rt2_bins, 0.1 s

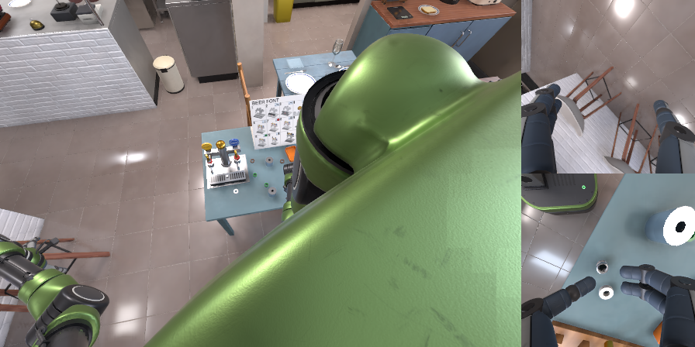R 196 -441 826, 14 0 -99, 99 0 14, 30, tips 0 -24 129, 12 23 131, -12 23 130. L 688 442 1045, 45 16 -88, -89 4 -45, 126, tips 0 75 145, 12 -74 147, -12 -74 147. Base. Head -48 63. Camera 76 -46 1816, 30 -34 -89, -74 -67 0

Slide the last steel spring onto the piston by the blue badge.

0 128 128 127 128 128 124 195 128 128 128 128 128 128 128 128 128 128 128 128 128 128 128 0 128 128 128 128 128 128 128 128 128 128 128 128 128 128
